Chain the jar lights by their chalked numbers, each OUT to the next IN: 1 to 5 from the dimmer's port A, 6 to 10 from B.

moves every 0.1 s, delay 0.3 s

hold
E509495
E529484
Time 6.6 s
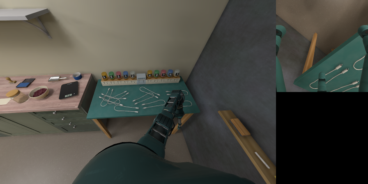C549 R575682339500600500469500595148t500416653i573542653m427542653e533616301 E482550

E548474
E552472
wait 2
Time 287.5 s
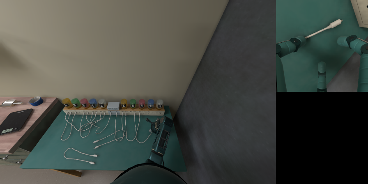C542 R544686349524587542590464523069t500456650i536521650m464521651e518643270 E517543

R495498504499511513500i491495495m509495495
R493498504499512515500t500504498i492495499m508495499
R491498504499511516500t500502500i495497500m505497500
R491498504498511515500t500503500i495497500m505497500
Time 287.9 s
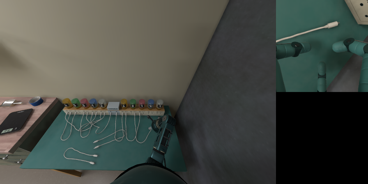C542 R543684350517591539597477512041t500471637i525514637m475514637e520642273 E517543

R491498504498511515500t500505500
R491498504498511516500t500506500
R491498504498511516500
R491499504498511516500t500500499i497499499m503499499
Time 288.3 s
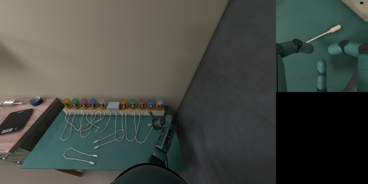C542 R539683351502594535600499496028t500475637i518510637m482510637e523641274 E517543

R491499504498511516500t500504497i492496495m508496495
R490499504498510516500t500500499i498499499m502499499
R490500504498510516500t500504499i496498498m504498498
R491501503498510516500t500500502i504502503m496502503
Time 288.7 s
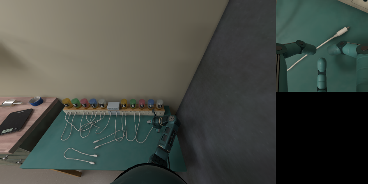C542 R534683353486593533596522480020t500479635i515508635m485508635e524641275 E517543

R492501502497510516500i504502502m496502502
R491501502497510516500
R491501503497510515500
R492502502498509514500
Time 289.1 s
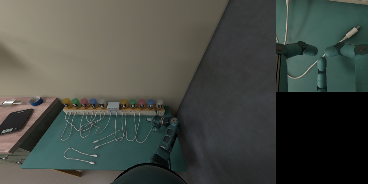C542 R530683354469589533584542466019t500481636i515509636m485509636e526640275 E517543

R494502502498507512500
R496501501499505508500
R497500501499503505500
R498500500500502503500
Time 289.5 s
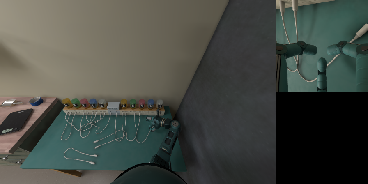C542 R526683355456583534569556454022t500481637i517510636m483510636e526641274 E517543

hold
R500501500500500500500
hold
R500500500
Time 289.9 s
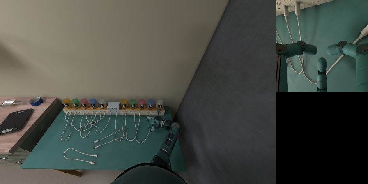C542 R525683356452580536564559452022t500481637i517510636m483510636e526641273 E517543

hold
R501499500500499497500
R502499501501498494500
R504497502502497491500
R506497502502497488500
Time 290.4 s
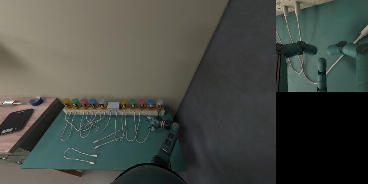C542 R526683356453581535565559452022t500481637i517510636m483510636e526641273 E517543

R507497503502496485500
R507497503502495483500
R508497503503495482500
R508497502503495482500
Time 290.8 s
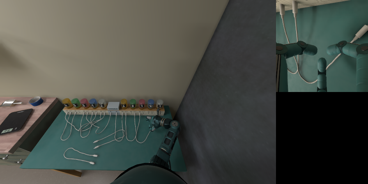C542 R528682356464586536575550456022t500481637i517510636m483510636e525641273 E517543

R507498502503495482500
R507498502503495481500
R507500502502496481500
R506501503502496482500
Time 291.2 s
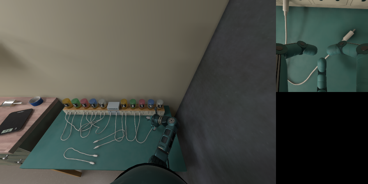C542 R532681357484592537588530463022t500481637i517510636m483510636e522642273 E517543

R506503503502495482500
R506504502503495482500
R506505502503495482500
R506505502503496482500
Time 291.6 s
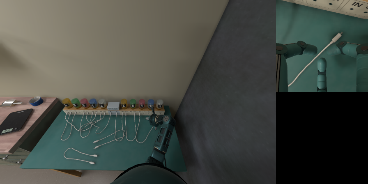C542 R535682359506591540595507470022t500481637i517510636m483510636e519643272 E517543

R504506502502496484500
R503506502501497487500
R502505501501498491500
R501503501501498494500
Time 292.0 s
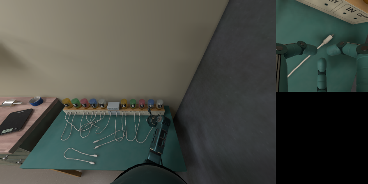C542 R538684360527586544596483476022t500481637i517510636m483510636e515644270 E517543

R501501500
hold
R500500500500500499500
hold
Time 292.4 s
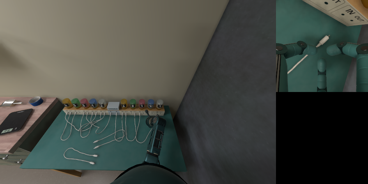C542 R539685360535581547594471479022t500481637i517510636m483510636e514645268 E517543

hold
R505506506
R510513511
R511516513500500501500
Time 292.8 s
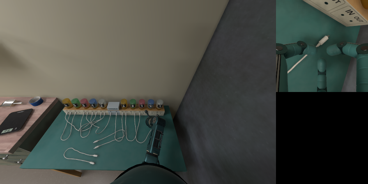C542 R539685360536581547593470480022t500481637i517510636m483510636e514645268 E517543

R508515510
R505512506
R502511502
R500510500
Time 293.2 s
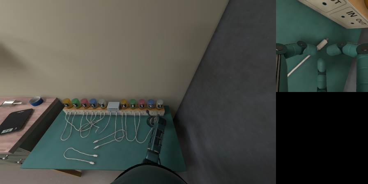C542 R543690364535581547593471480022t500481637i517510636m483510636e516643273 E517543

R500509500
hold
R500505500
Rt500506500i496498500m503498501
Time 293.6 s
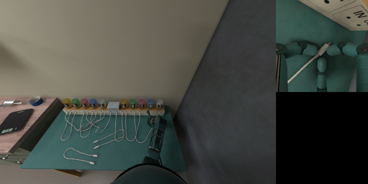C542 R544695366536581547593471479022t500481637i517510636m484509636e516643274 E517543

hold
Rt500505500i496498500
Rt500504500i496498500m503498501
Rt500504500i496498500m503498501
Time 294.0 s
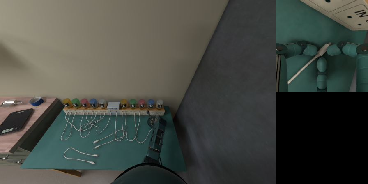C542 R544695366536581546593471479017t500484637i515509636m485509636e516643274 E517543

Rt500504500i496498500m504498501
Rt500505500i496497500m504498500
Rt500503497i496497497m504497497
Rt500511490i486492487m515491486
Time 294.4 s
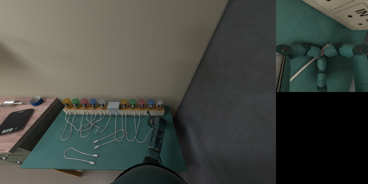C542 R544695366536581546593470480007t500490637i510506637m489507637e516643274 E517543

Rt500518482i479488478m523486475
R499501499t500521481i478487477m526485472
R499496498i479488478m525486473
R499490496
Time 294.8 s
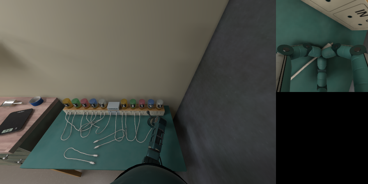C542 R544695366536581546593470480002t500491636i505503633m490506636e516643274 E517543

R500484495t500521482i480489480m524486474
R500480494t500518486i484491485m521488480
R500476496t500517487i485491487m519489482
R500480498i485491486m520489481
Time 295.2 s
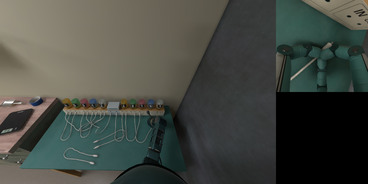C542 R544691364535581547594471480001t500490637i505503633m491505636e516643272 E517543

R500490500
hold
hold
hold
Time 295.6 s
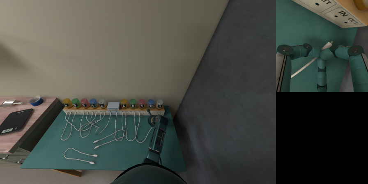C542 R544684363535581547594471480000t500490637i505503633m491505637e516643272 E517543

hold
hold
hold
hold
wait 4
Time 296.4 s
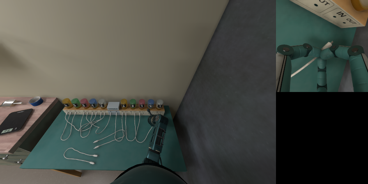C542 R544684363535581547594471480000t500490637i505503633m491505637e516643272 E517543

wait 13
R501498500501497500500
R502495501501494500500
R504493502501491500500
R505491504501488500500
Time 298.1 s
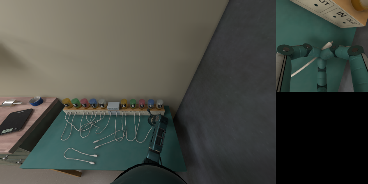C542 R544684363535581548594471481000t500490637i505503634m491505637e516643272 E517543

R505491504501485500500
R505492504501484499500
R505497504501483499500
R506500504502482500500
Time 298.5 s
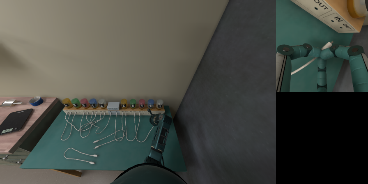C542 R545680364526580554596471496000t500490637i505503634m491505637e519642274 E517543

R505506505502482500500
R504510507501483499500
R502513509501485499500
R501513509501488500500
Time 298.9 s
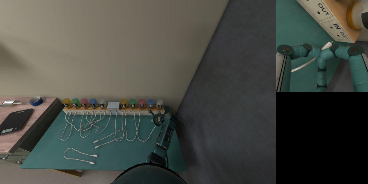C542 R547681367511578562593470522000t500490637i505503634m491505637e524639278 E517543

R501511508501491500500
R501508506501494499500
hold
R499501501500499500500
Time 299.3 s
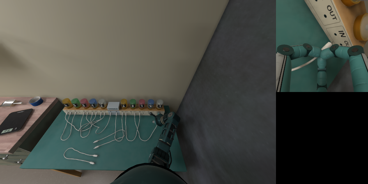C542 R547685370501577563588469536000t500490637i505503634m491505637e528636283 E517543

hold
hold
hold
hold
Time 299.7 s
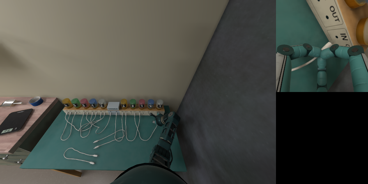C542 R547687371500577564587469538000t500490637i505503634m491505637e529635284 E517543

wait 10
R500499505
R500499510499501499500
R500499511
R500500508
R500500506
R500499507
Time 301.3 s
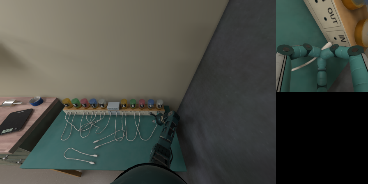C542 R547686373501578563587468538000t500490637i505503634m491505637e529633287 E517543

R501498509
R501498512t500519484i482490482m522487477
R500499513t500521482i480489479m524486474
R500499513t500523480i479488477m526485471
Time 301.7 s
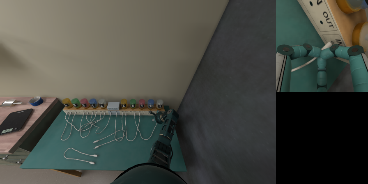C542 R547686376501578563587469538000t500490637i505503634m491505637e530632289 E517543

hold
hold
R500498506
R500498502
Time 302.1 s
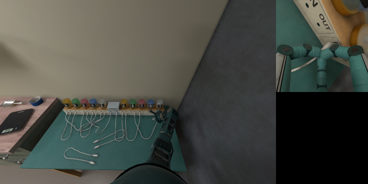C542 R547687378501578562587469538000t500490637i504503633m491505637e531630292 E517543

R500498501
Rm526485470
Ri478488476
hold
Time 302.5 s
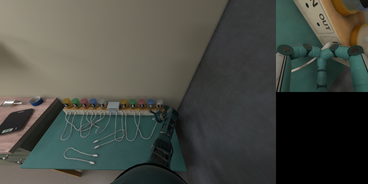C542 R547686377501578563587469538000t500490637i504503634m491505637e530631290 E517543

Ri479488477m526485471
R500499501t500516486i485491485m520489479
R500499499t500502495i500500497m505497492
R500499498t500491499i511506502m494503498
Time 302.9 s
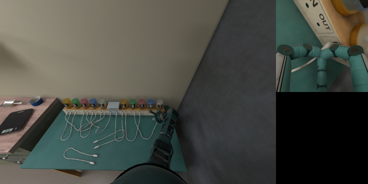C542 R547686377501578563587468538000t500490637i504503634m491505637e530631290 E517543

R500499496t500490500i512507503m492505499
R500498495t500490501m491505501
R500497494t500496501m496503502
R499494493t500499500
R500489491t500501500
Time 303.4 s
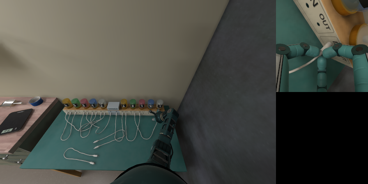C542 R547686376501578563587468538017t500482636i514508635m485508635e530632288 E517543

R500484487
R499483484
R498488488502496499500
R497495494504491498500
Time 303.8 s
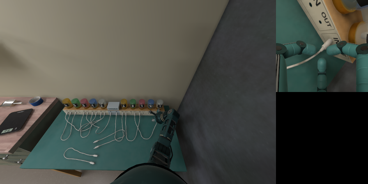C542 R547683373501578563587468538023t500480637i516509636m483510637e529634285 E517543

R494498498506487497500
R491499498507484496500
R488499498508482496500
R486498499508482496500
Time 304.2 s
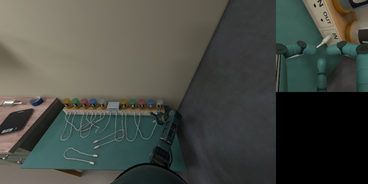C542 R546678369497575566583465543022t500480636i516509636m483510637e528636282 E517543

R484498499508482496500
R482498499507482495500
R481499499507482495500
R479498500507482496500
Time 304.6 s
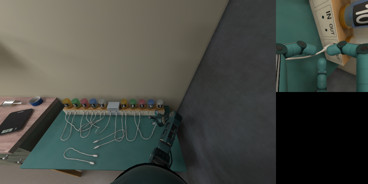C542 R541677368484568572568455558022t500480636i516509636m483510637e527637281 E517543

R478499499507482497500
R477499499507482496500
R476499498507482496500
R475498498507482496500
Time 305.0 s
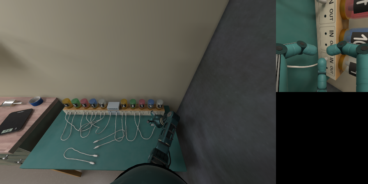C542 R532676368469562573548444568022t500480636i516509636m483510637e526638281 E517543

R475498498506482497500
R474498498506482497500
R474498498506482496500
R474499498506482496500
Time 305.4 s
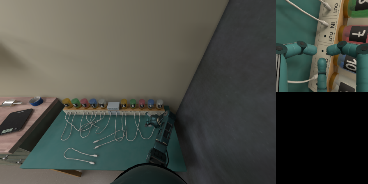C542 R521676367454557569526435571022t500480636i516509636m483510637e523638282 E517543

R474499498505481496500
R473499497505481496500
R473499497505481496500
R473499496505482496500
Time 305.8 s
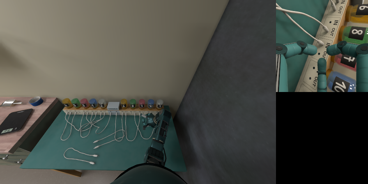C542 R510675366440554559504428569022t500480636i516509636m483510637e520637284 E517543

R473499496505482496500
R473500495504481496500
R473500495504481496500
R473500494504481496500
